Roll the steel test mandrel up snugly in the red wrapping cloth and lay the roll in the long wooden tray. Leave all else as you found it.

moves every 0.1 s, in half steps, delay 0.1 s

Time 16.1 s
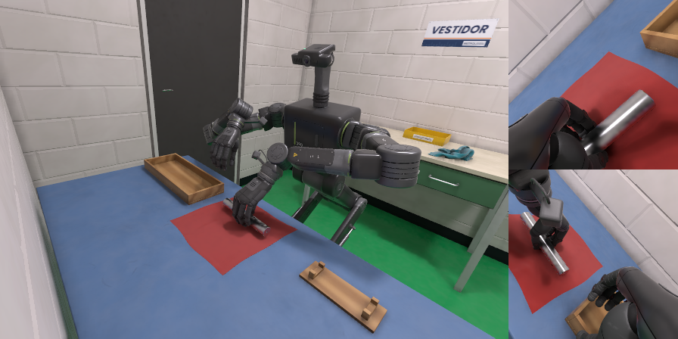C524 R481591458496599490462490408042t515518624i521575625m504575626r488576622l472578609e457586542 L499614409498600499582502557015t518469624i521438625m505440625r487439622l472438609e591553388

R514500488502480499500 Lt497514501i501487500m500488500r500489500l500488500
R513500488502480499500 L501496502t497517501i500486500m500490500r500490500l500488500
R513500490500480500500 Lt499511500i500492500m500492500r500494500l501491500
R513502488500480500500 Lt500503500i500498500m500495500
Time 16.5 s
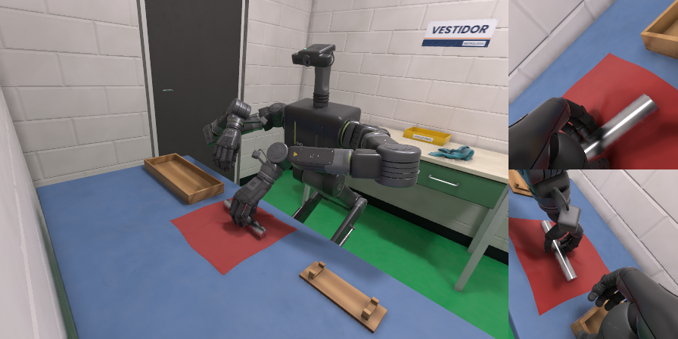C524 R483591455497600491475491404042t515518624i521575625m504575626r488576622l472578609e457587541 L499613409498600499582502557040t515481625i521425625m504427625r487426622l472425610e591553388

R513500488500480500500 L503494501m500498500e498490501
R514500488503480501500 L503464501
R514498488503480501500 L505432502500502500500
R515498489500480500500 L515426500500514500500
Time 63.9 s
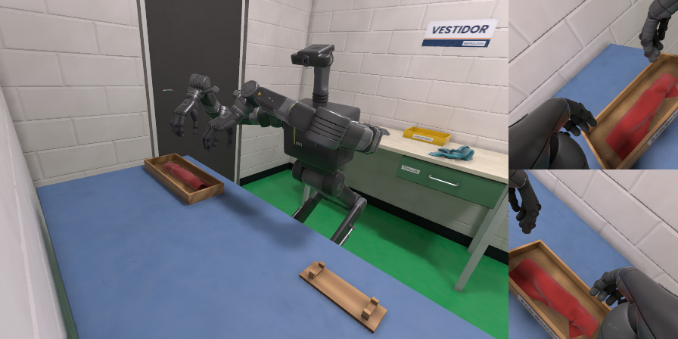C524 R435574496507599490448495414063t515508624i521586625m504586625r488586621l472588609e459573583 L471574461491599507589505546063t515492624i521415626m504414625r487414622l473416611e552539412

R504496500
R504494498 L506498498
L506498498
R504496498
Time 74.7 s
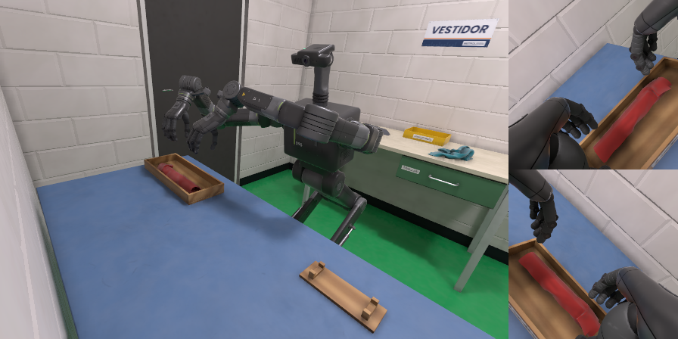C524 R430576491509599495451500413052t515513625i521581626m504580626r487581621l472583609e456574574 L459576460495599509589501545052t515487624i521420625m504419625r488419621l472417609e547537418

R517486519 L531488502
L513494501
hold
hold
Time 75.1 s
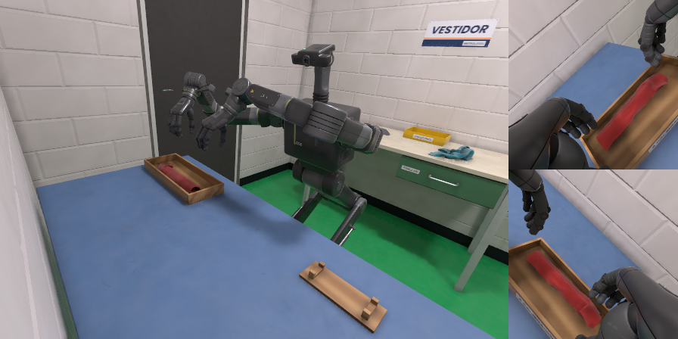C524 R433573495509599495451500413052t515513625i521580626m504580626r487581621l472583609e457572578 L465573460495599509589501545052t515487624i521420625m504419625r488419621l472417609e550536415

R503496501
hold
hold
hold
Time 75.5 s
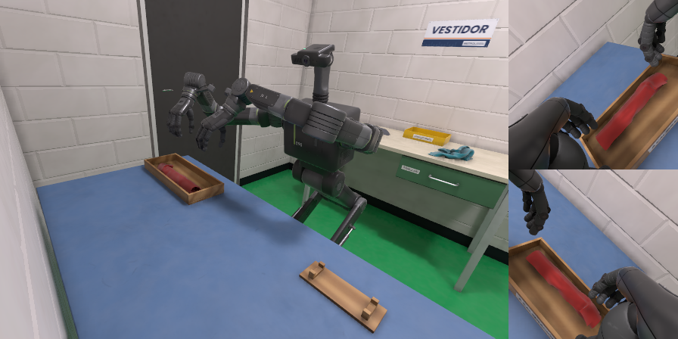C524 R433573495509599495451500413052t515513625i521580626m504580626r487581621l472583609e457572578 L465573460495599509589500545052t515487624i521420625m504419625r488419621l472417609e550536415

hold
hold
hold
hold
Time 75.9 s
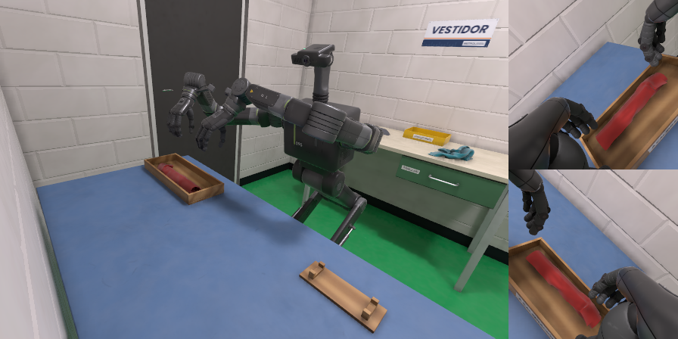C524 R433573495509599495451500413052t515513625i521580626m504580626r487581621l472583609e457572578 L465573460495599509589500545052t515487624i521420625m504419625r488419621l472417609e550536415

hold
hold
hold
hold
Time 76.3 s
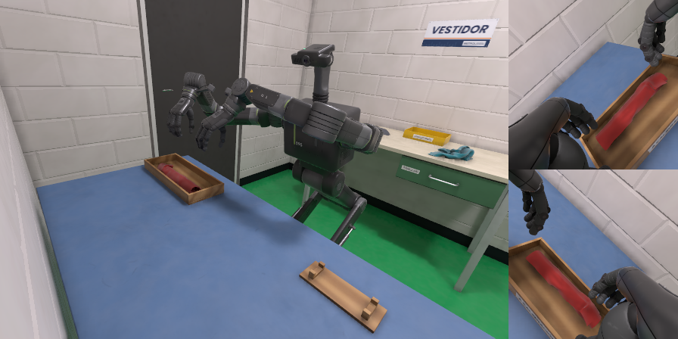C524 R433573495509599495451500413052t515513625i521580626m504580626r487581621l472583609e457572578 L465573460495599509589500545052t515487624i521420625m504419625r488419621l472417609e550536415

done
